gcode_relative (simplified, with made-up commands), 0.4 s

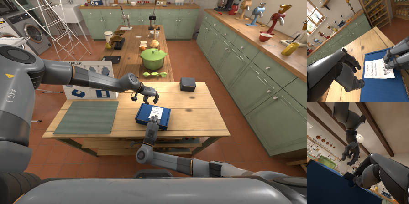R 449 -8 868, 87 -25 -43, 39 -20 90, 0, tips 17 37 123, 24 51 125, 6 54 124, -13 41 63. L 548 11 915, 1 -3 -100, -28 96 -3, 32, tips 16 -23 124, 26 -71 125, 6 -71 124, -13 -40 66. Head -1 52. Camera 125 0 1450, 62 -1 -78, -1 -100 0

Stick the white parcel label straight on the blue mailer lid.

T1 G91 G1 X0.0 Y-0.4 Z0.0
T2 G91 G1 X-14.6 Y-34.9 Z-41.3 A0.1 B0.2 C-0.1 S31.4
